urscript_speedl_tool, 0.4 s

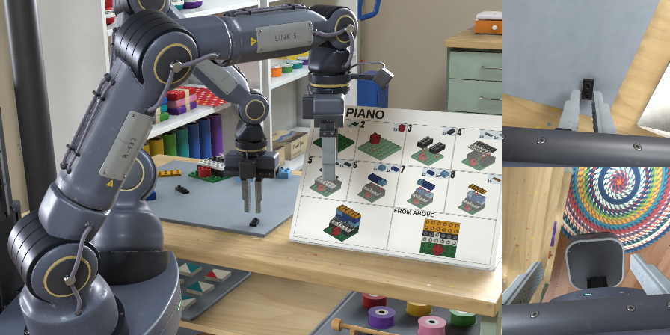R 119 385 1331, 0 100 0, -13 0 -99, 110. L -13 593 1726, 0 100 1, 96 0 -27, 15. Base. Camera 642, -1 28 96, 100 3 0

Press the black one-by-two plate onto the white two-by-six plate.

speedl(in_tool([0.000, 0.000, 0.000, 0.00, 0.00, 0.00]), a=5) # right
rq_move(0) # right
speedl(in_tool([-0.003, 0.000, 0.002, 0.00, 0.00, 0.00]), a=5) # left
rq_move(221) # left
set_base([0.000, 0.000, 0.000])
